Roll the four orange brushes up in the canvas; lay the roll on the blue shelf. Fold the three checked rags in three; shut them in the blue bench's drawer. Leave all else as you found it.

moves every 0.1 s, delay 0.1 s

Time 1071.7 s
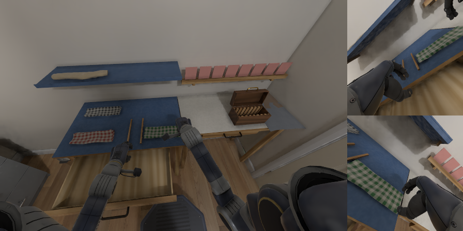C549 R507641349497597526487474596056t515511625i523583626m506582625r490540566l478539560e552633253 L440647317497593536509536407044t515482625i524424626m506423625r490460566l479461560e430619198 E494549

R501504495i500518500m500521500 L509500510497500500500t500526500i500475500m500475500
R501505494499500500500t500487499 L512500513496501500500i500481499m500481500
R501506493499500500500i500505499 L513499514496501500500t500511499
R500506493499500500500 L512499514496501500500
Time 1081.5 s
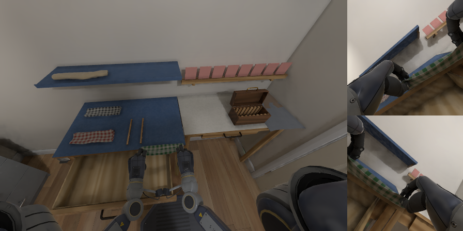C549 R505648318491561578491421561000t516540623i523554626m506555624r490543556l478542551e563618206 L457648314493562578503579438000t516458623i524444625m506443624r490457556l478458551e417614197 E494549

R485493491 L485492490e494486486
R483494491499499500500 L483494491499500500500
R482496492498499500500e489499497 L482496493499500500500
R482498495498500500500 L482498495498500500500
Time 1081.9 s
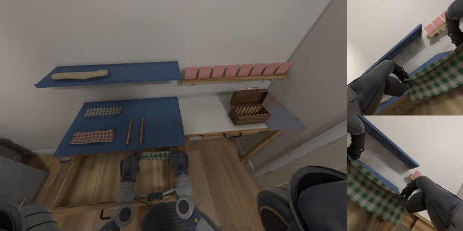C549 R497645315491564577490423563000t516540623i523554626m506555624r490543556l478542551e559617205 L450645310494564577503577436000t516458623i524444625m506443624r490457556l478458551e414607192 E494549

R481500496 L481499496
R481500497499500500500 L480500497499500500500
R481501497498500500500 L480501497498500500500
R481502498 L481502497
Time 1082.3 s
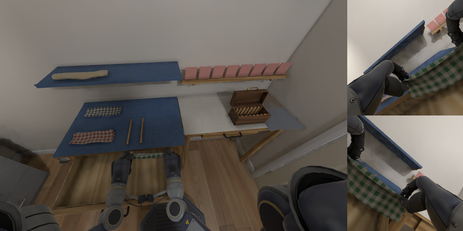C549 R489645313492565575490424565000t516540623i523554626m506555624r490543556l478542551e555619207 L441645308494566575503575434000t516458623i524444625m506443624r490457556l478458551e409602190 E494549

R483503498498499500500e488504504 L483503498499500500500
R485505499e488503503 L485505499498500500500
R487508500498500500500e490504506 L487508500498499500500
R489512502498500500500e492506509 L489513502498499500500
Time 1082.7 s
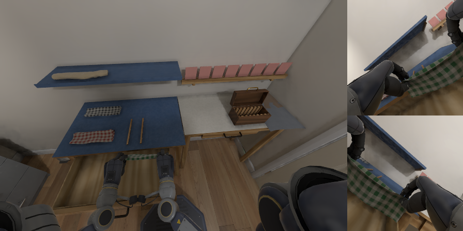C549 R482647312491567574490426566000t516540623i523554626m506555624r490543556l478542551e551621208 L435647308494568573503574432000t516458623i524444625m506443624r490457556l478458551e406599190 E494549

R491517503498500500500e493506510 L491516504498500500500
R495518504497500500500 L495517504498500500500
R498516504497500500500 L498516504497500500500
R500514504497500500500 L500514504496500500500
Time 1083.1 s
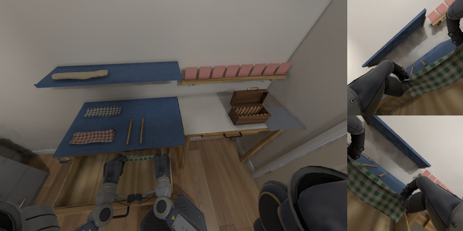C549 R478655314492570571490429569000t516540623i523554626m506555624r490543556l478542551e547624213 L431655309494571571504571430000t516458623i524444625m506443624r490457556l478458551e405602193 E494549

R501512504496500500500 L501512503496500500500
R500509503497499500500 L500510503497500500500
R500507502498499500500 L500507502498500500500
R501505501498500499500 L501504501
